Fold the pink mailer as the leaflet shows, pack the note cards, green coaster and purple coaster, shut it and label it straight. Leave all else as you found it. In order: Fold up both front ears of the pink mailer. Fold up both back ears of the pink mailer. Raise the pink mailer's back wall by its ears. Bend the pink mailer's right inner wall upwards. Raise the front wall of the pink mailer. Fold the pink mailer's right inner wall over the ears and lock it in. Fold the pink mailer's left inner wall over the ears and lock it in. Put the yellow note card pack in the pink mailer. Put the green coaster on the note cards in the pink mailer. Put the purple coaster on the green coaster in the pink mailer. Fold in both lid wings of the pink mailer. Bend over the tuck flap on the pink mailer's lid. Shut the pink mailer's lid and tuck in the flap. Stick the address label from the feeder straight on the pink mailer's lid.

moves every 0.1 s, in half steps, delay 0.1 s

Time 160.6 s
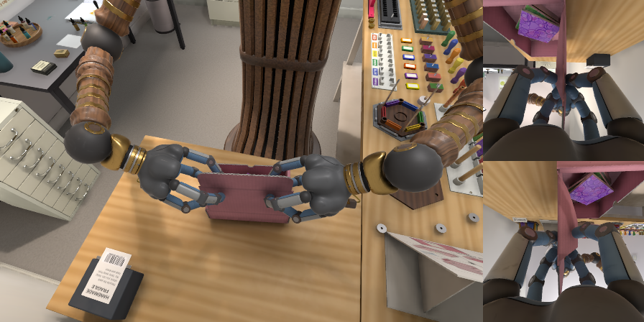C559 R475634311580559489550443565022t500477677i535501677m500518675r470500676e389603419 L508634307420559510532557424007t500515673i524495672m497488670r487503667e642603369

Ri492499501 Lt500489493m503513491
R501498503t500505497 Lt500488492i484505491m503515490r505497498
R501498503500500500500m503508499 Lt500485489i479505487m503519486r509497494
Rm505508499
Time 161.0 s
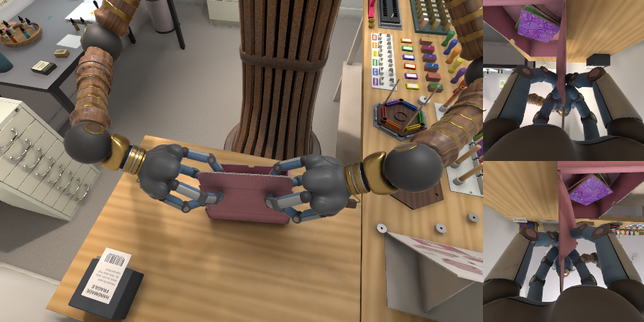C559 R475634311580559489550443565029t500479677i532501680m499527675r473500675e389603419 L508634307420559510532557424007t500515673i524496672m497488670r487503667e642603369

Rm506508498 Lt500489493i486504492m503513491r502497499
Rm504508498 Lt500488492i484504490m503515489r504498497
hold
Lt500489493i486505492m503513491r503498499
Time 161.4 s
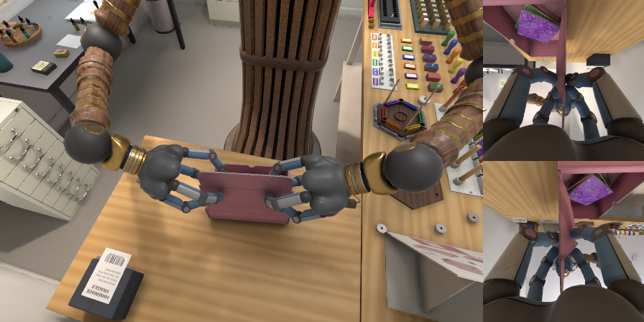C559 R475635311580559489550443565038t500479677i530500679m504536672r473500675e389603419 L508634307420559510532557424007t500515673i524496672m497488670r486503667e642603369

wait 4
R501496503
hold
hold
hold
Li492506501m500492500r503498498
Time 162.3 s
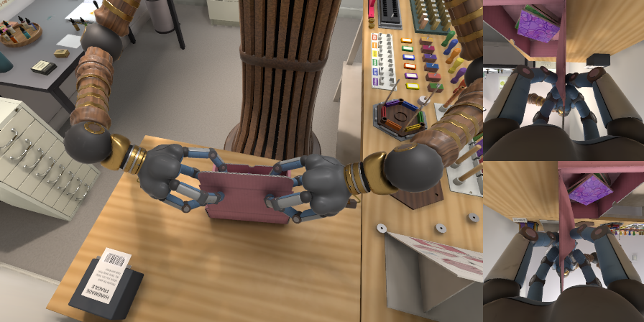C559 R475634311580559489550443565039t500479676i530500680m504537672r473500675e389603419 L508634307420559510532557424007t500515674i524496672m497488670r486503667e642603369

Li492507500m501492500
Lm502492500
Lt500492494i491509497m503492499
Rm496509502 Lt500493495i492507498m504492499
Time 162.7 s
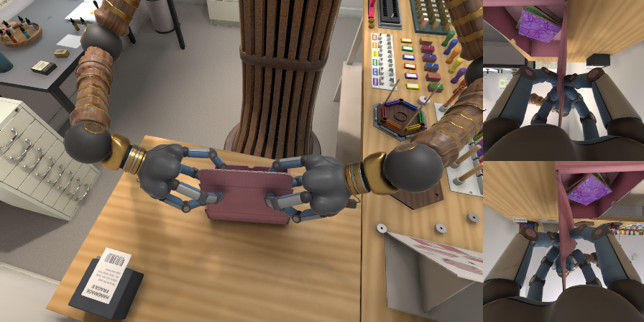C559 R475634311580559489550443565038t500480676i530500680m504537672r473500675e389603419 L508634307420559510532557424013t500511671i520498674m498479670r488500666e642603369

Li494505499m504492499
Li493505498m500491500
hold
hold
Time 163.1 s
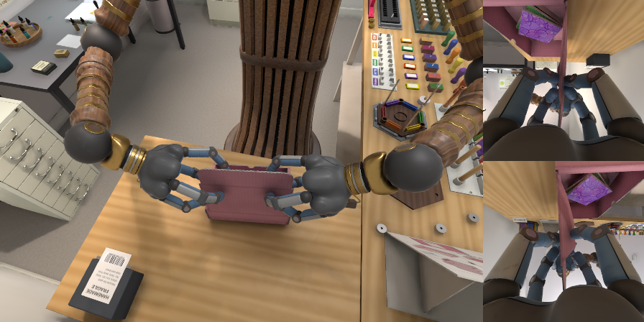C559 R475634311580559489550443565046t500480676i530500680m501546674r473500675e389603419 L508634307420559510532557424022t500511671i519498675m500469669r488500666e642603369

hold
R501498503496498500500
R503496503488494502500
R505494504480488502500
R506494502473486502500e502500501
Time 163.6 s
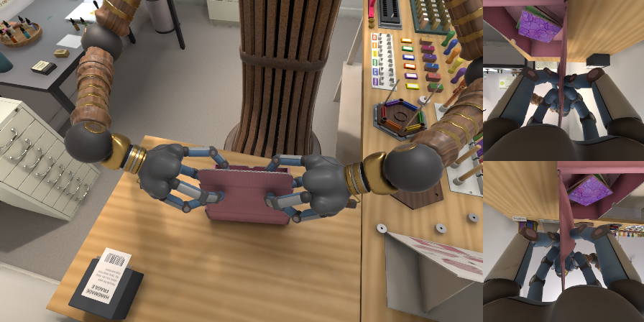C559 R476634311580559489548448570046t500480676i530500679m501546674r473500675e390604419 L508634307420559510532557424024t500511671i519498675m500468669r488500666e642603369

R506494502471484503500
R506494502472484504500
R506494502477488504500
R504496502484492502500
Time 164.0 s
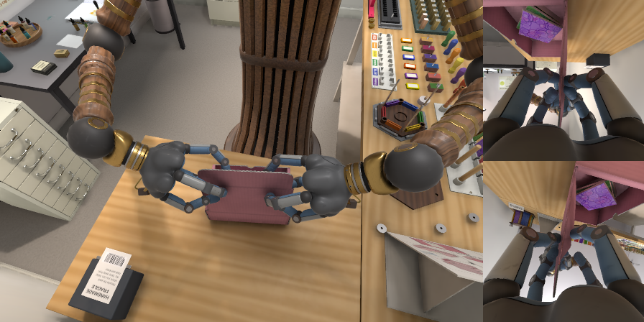C559 R477633311580558486540465584045t500482675i530500680m501546674r473499675e390605421 L508634307420559510532557424024t500511671i519498675m500468669r488500666e642603369

R503496503
hold
R501498503498500499500r499502500
hold
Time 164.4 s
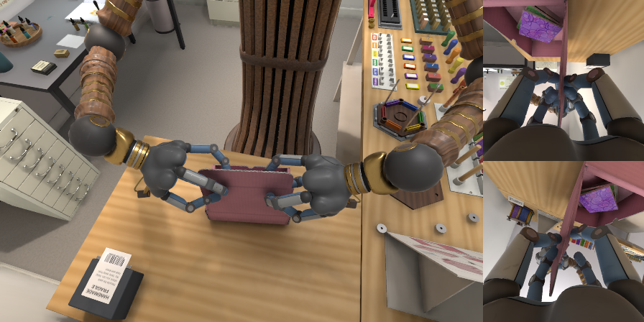C559 R477633311580558485539469587044t500482675i530500680m500546674r473498675e390605421 L508634307420559510532557424024t500511671i519498675m500468669r488500666e642603369

hold
R501496503502500501500i497499499 L500496504496502500500t500495497i495504498m499496502
R500492504i499500500r500501500 L500492506491504501500t500498499i498501500m500499501r501500500
R500488506504500502500t500499500i501500500r500499500 L501486509485506500500t500501500i501500500m500500499r499500500
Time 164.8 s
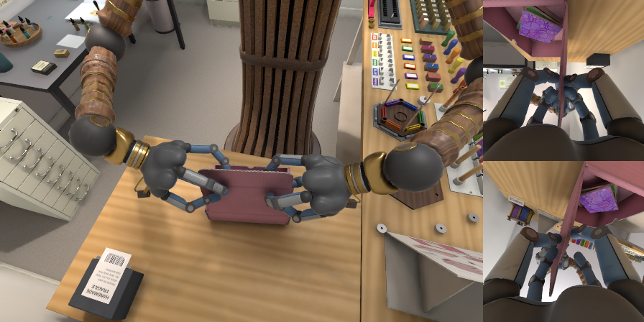C559 R477633311580558485539469587044t500482675i530500680m500546674r472499675e390605421 L508634307420559510531555423026t500512672i520497675m499466670r488501666e642603370

R500486506506500502500t500498500i501500500m500502500r499500500 L504482512480506501500m500500499
R500484506506500502500t500497500i502500499m500503500r498500500 L504480512477508499500t500501500i502501500m500499500r498499500
R500484506507500503500t500497500i502499499m500503500r497500500 L506480511479508498500t500502499i501501499m500497500r497499500
R493488506515506506500t500491501i506499499m500507501r493501501 L510484508491500494500t500509501i507501499m500492502r491499503
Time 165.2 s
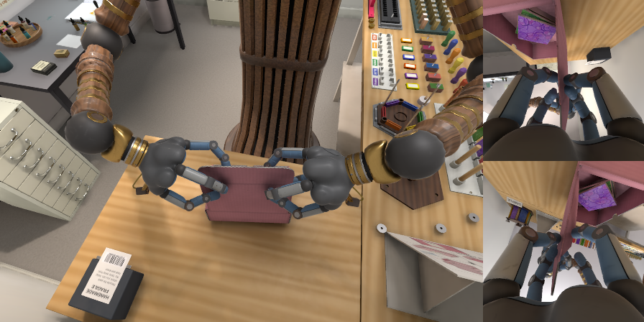C559 R477630312579560487539466585049t500479675i534501680m501548674r471498675e388602419 L508630309421561505527543414028t500514672i524497676m499466669r486501667e645602371

R486494503521514506500t500479503i510499499m500511503r488501503 L516490504504490491500t500522505i518502501m500482507r476498509
R476498501527522507500t500477503i510499499m500510504r488501503e482474491 L523496501517482490500t500523506i521503502m501482508r469498511
R465500501530526506500t500487502i507499499r491501502e479472494 L534498496526476489500t500517504i519504502m501487506r468498509
R449490503524522505500t500498501i501499500m500501502r494501502 L550492494523480490500t500508502i508502501r486499504e524476499
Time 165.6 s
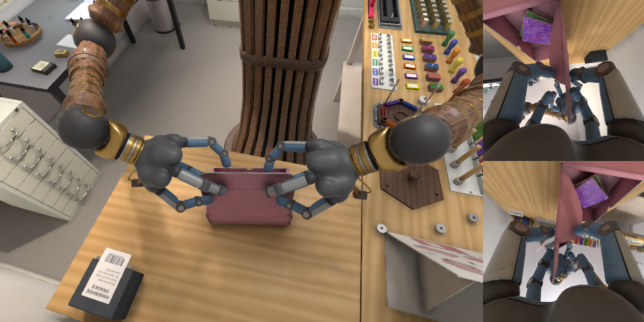C559 R473629312574566489551454573083t500457678i545500679m501559678r459499678e384597418 L513629309425566502538546420069t500536677i542499677m500448677r459500677e648599371

R437482507514512503500i498500500m499498501r497501501 L563482493513488495500t500504501i499500501m500499501r501500501e533474509
R427474509506506500500t500501500i497500500m499496500r501501500 L573474495505494498500i495499501m500501501r508500500
R427472509502502501500m500491500 L572472497m500503501
R443476507m500488500r502500500 L557478497m500504500
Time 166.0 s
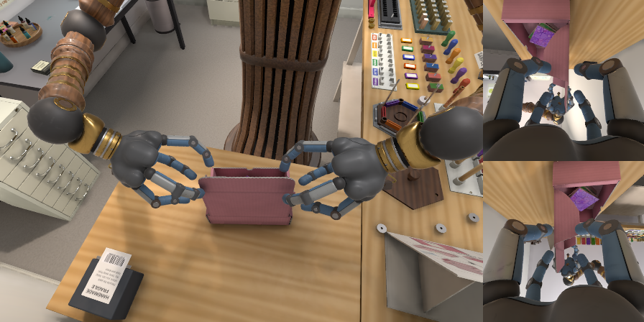C559 R458625313572568489558448563080t500457679i544500679m500557679r456500679e379593422 L527625307427568501547551428077t500542679i544500679m500446679r455499679e656594377

R462486504m500488500 L538486498m500504500
R482494501t500508497i489500496m500491497r511500496 L515492500m500504500
Rt500520492i472500488m500477490r528500488 L504496502m500504500
R501498503t500498501i502500501m500498501r498500501 Lm500505500
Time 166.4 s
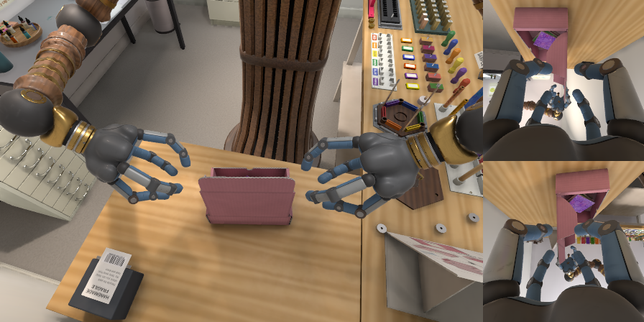C559 R451623314572568489558449563061t500462677i537500676m500543677r463500676e378592422 L534623307427568502546551428072t500542679i543500679m500451679r457499679e658593378

Lm500505500
Rr484500506 Lm500505500
Lm500503500
R502504494501498498500t500506500i495500500m500495500r506500500 L498494504499500497500t500495500i494500500m500504500r506501500
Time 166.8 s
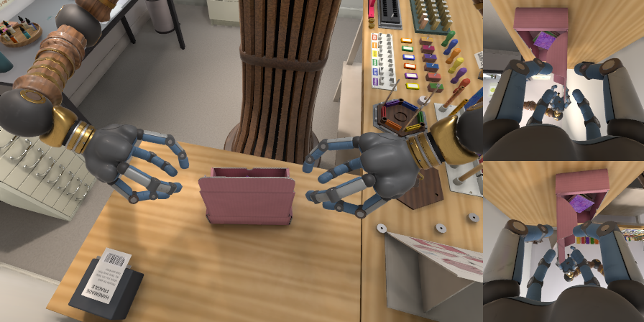C559 R452623314572568489558449563065t500458679i541500678m500542679r459500679e378592422 L534623307427568502546551428066t500542679i543500679m500456679r457499679e658593378

R503514482502494496500t500512500i489500500m500489500r512500500e508492469 L494484509498498495500t500490500i488500500m500509500r512501500
R504532463500488496500t500512500i489500500m500488500r512500500e519490443 L490470515493494491500t500489500i487500500m500512500r513500500
R505548439501480492500t500512500i488500500m500488500r512500500e538490416 L485456522489492485500t500489500i487500499m500512500r513500499
R507554429500478489500t500512500i488500500m500487500r512500500e552486398 L483448526485490483500t500489500i487500499m500512499r513500499
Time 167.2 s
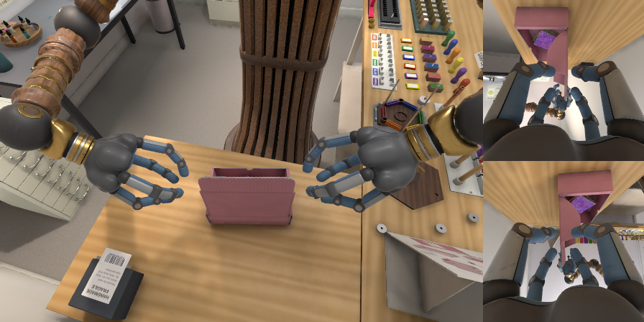C559 R452628308575566495552447567042t500470679i532500679m500532679r469500679e382590411 L533619309431572497551546427046t500532679i531500679m500466679r468500679e660588375

R506552433499480491500t500512500i488500500m500487500r513500500 L482450523485490483500t500488500i487500500m500513500r513500500
R507548440499484493500t500512500i487500500m500487500r513500500 L483456521487492484500t500488500i488500500m500512500r512500500
R519550447502488494500t500504498i494500497m500494497r506500497 L473460519487492479500t500490500i494500500m500512500r506500500
R538558455508492497500t500514492i479500488m500479488r521500488 L458464513484492470500t500495500i494500499m500506499r507500499e458426396
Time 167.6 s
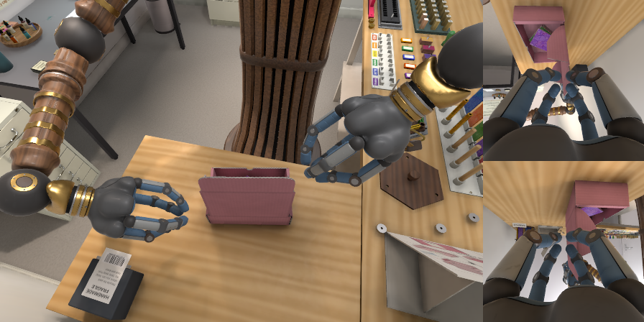C559 R454639293580560507537442573012t500485679i517500679m500517680r484500680e396587390 L529609312442580485562531428017t500517679i517500679m500481679r483500679e659579366

R557560467513498501500t500503500i496500500m500496500r503500500 L446472504482494465500i498500499m500504499r502500499
R566554481517504507500t500507497i489500495m500488494r511500494 L441480497483494463500t500493496i489500494m500510494r511500494
R571550496518508509500t500503498i495500497m500494497r506500497 L439486497483494463500t500499500i498500500m500502500r502500500
R573546502517510511500t500498501i503500501m500502501r498500501e545504473 L438486499483496463500t500496498i494500497m500506497r506500497
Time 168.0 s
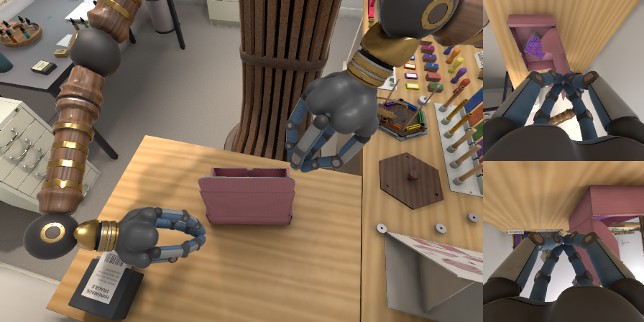C559 R467652287579559515536434566003t500488678i511500677m500511677r489500677e410587379 L519604312466589471570504429004t500511678i512500677m500488677r488500677e641561339

R575546502517510511500t500501500i499500500m500498500r501500500e551502471 L438486499483496463500t500498499i497500499m500502499r503500499
R579548502517510511500m500497499e560504468 L436488498484496465500t500500501i500500501m500501501r500500501
R588554506518510509500t500507496i490500495m500490494r510500494e569510470 L432494496487496469500t500498499i498500499m500502499r502500499
R593554510514508508500t500499500i502500501m500501500r499500501 L432502496490498477500t500497498i496500498m500504498r504500498
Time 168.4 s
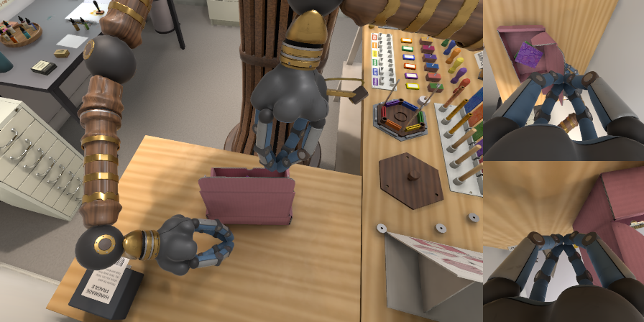C559 R484663287576563518546429554005t500487678i512499677m500512678r488500678e422588373 L506602310491591460570477432006t500513679i513500679m500487679r487500679e610547322

R593550516509504506500t500502499i499501499m500497499r502500499 L435508500t500499500i499500500m500501500r501500500
R579538517503502503500 L448508500497500497500
R557524514499502502500 L464506503
R530512510i498500499 L480504502
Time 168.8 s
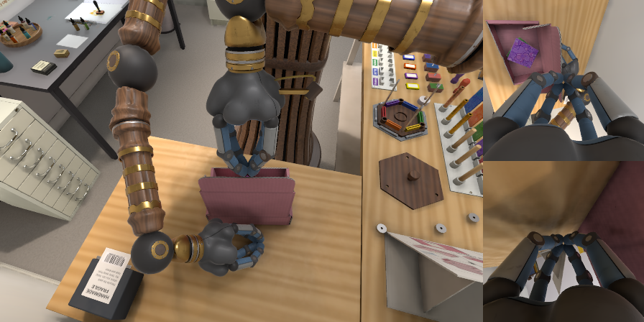C559 R502674290574564521549427548005t500488678i513500677m500512678r488500678e431593372 L493603309499590456568469434006t500513680i513500679m500487679r487500679e594545318

R510502506 L490502503
hold
L501498503
hold
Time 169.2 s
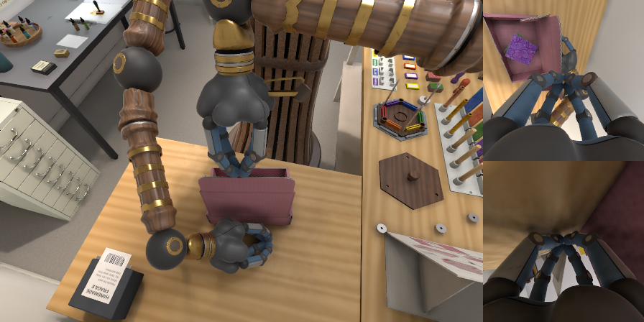C559 R505675290574564520550428548004t500488678i513500677m500512678r488500678e431593373 L491604309499590456568469433006t500513680i513500679m500487679r487500679e593546318

hold
R500498506 L501502503
R501498509 L501506503
R501498513 L500510500500498500500
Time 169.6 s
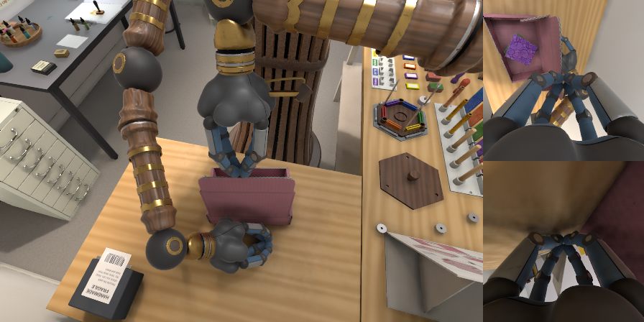C559 R505675291574564520550428548004t500488678i513500677m500512678r488500678e430594373 L491604309499590456568469433006t500513680i513500679m500487679r487500679e594546318

R501496518 L500514500499498502500
R502496516 L500514504
R500496511 L501512507e502504501
L503510510
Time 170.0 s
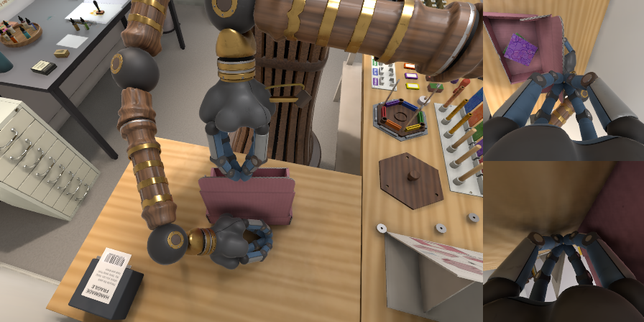C559 R505674293574564520550428548004t500488678i513499677m500511678r488500678e428595376 L491607309498590456569469434006t500513680i513500679m500487679r487500679e594548319

R500498506 L501510513
Re506490491 L500510522497500501500
L501514529494500500500t500499499
L503520536492500499500
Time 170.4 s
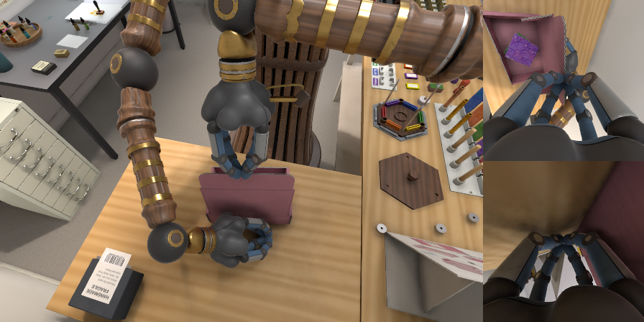C559 R505674294574564520549428548004t500488678i512499677m500511678r488500678e427594375 L492609312498589454569468435006t500512680i513500679m500487679r488500679e593549319

L502528542489500500500e482496497
L502538542489500500500e474476494
L502546538489500500500t500499499r501499499e476494497
L501546530489500500500i499501499m499502499e473518502
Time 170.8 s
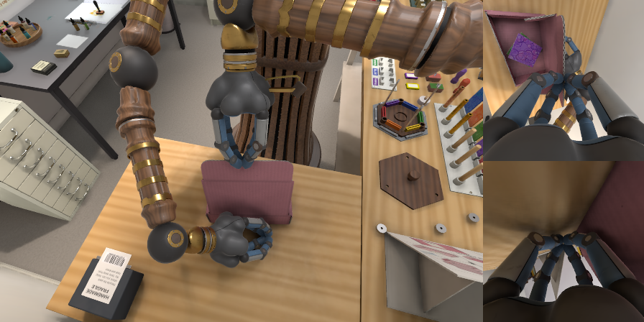C559 R505674294574564520549428548004t500488678i512499677m500511678r488500678e427595375 L492614321498585447569463438008t500514680i513499679m501487679r487501680e588546318

L501546530489500500500t500497498e472528504
L503548525487500499500r502498499e475526503
L501550518487500501500t500496498i498501499m499502499e479528504
L501550509487500501500r503498499e481526505
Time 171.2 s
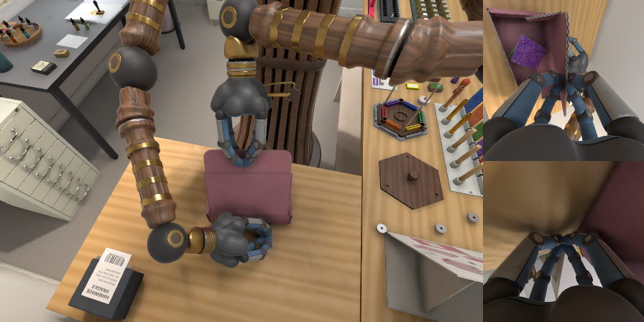C559 R505675294574564520549428548004t500488678i512499677m500511678r488500678e427595375 L492623326497579439569457441007t500514679i513500679m501487679r487501679e582552318

L501548503489500500500r503497499e483524506
L501538498494500500500t500496499m498503499e490518504
L502526496496500500500i497501499
L502514496t500496499
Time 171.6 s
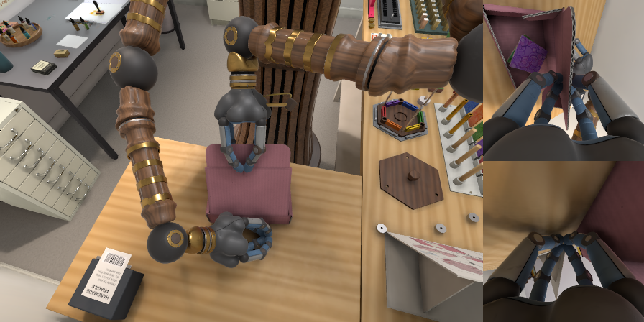C559 R505674294574564520549428548004t500488678i512499677m500511678r488500678e427595375 L492631326497575434569453444006t500513679i513500679m501487679r487501679e579555319

Lt500495498r504497498
hold
Li497502499
Lt500498497i499502499m498501498r502497498
L503496499503498499500t500500497i502502499m498498498r500497498
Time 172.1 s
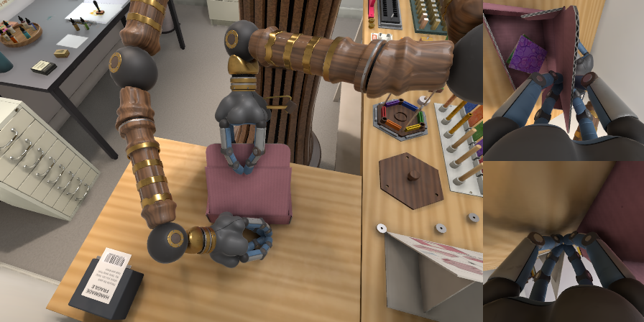C559 R505674294574564520549428548004t500487678i512499677m500511678r488500678e427595375 L492632326497574433569453444006t500513679i513500679m501487679r487500679e579555319

L502482501506498500500t500500497r499497498
L501458503511500500500t500500498i502502499m497498499
R501496503 L501438503513500499500t500500499i502502500m497498500r499497499e523462492
L501430498515500500500e515428489
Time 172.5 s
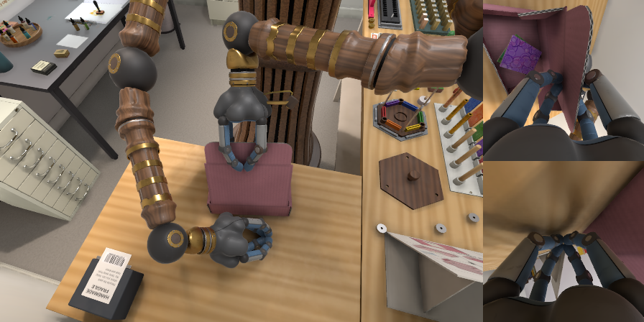C559 R505675293574564520550428548004t500488678i512499677m500511678r488500678e427595376 L492625326498579439569457441012t500515678i515499678m501484678r485499678e582551318

L500432496513500499500t500497498i495501497m499505497r505500497e515424489
L499446497511500500500t500492496i483501491m500516491r515502492e515452495
L500464500506500500500t500485491i474501484m500525485r525501485e512476498
L500480500t500481488i470501479m498528481r528499480
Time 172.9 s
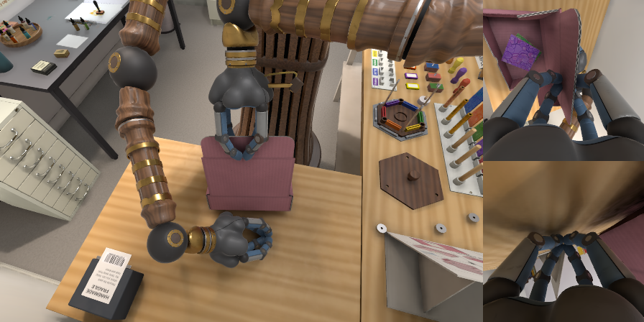C559 R505675294574564520550428548004t500488678i512499677m500511678r488500678e427595376 L492614325498584446569462438005t500512676i513499677m502488676r488501676e585540317

L499492502500500500500t500484489i473502481m498523484r525498483
Lt500486492i477502484m498520487r521498486
L501498503t500489493i479502486m497518489r519498488
Lt500492495i484502490m498513492r514499491
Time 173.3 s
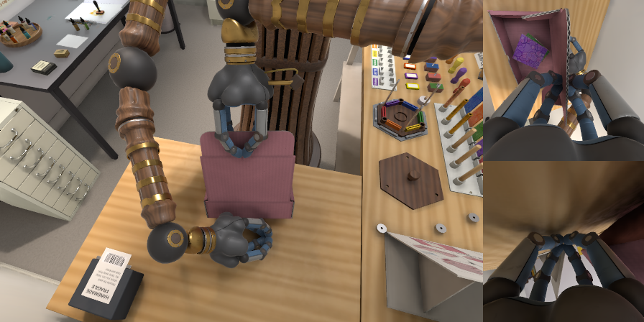C559 R505674293574564520550428548004t500488678i512499677m500511678r488500678e427595376 L492613325498584447569463438004t500511676i512499677m502488676r489500676e585539317

L501492498t500497498i494501497m499505497r505500497
L499484491500500500500t500501500i501500500m500499500r500500499
L500478478507500499500r499500500
L500476468518500499500t500501499i501500499m500499499r499500499
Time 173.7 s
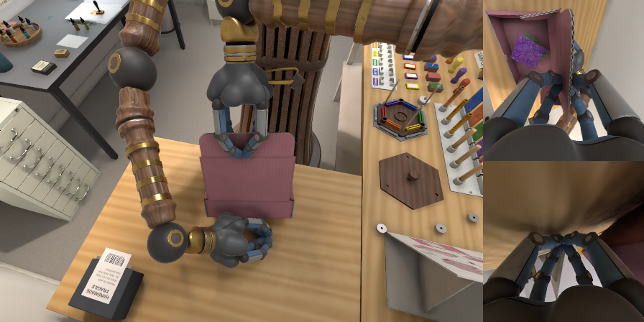C559 R505674293574564520550428548004t500488678i512499677m500511678r488500678e427595376 L492611323498586448568464437008t500513676i515498678m502486677r487500676e587538317

L500482452531500498500t500502499i501501499m499499499r498500499
L501492444544500498500t500506500i506501500m499495500r493500500
L499502444549500501500t500514502i513501501m499486502r486500502
L498512447548500500500t500520503i518501502m499481503r479500504
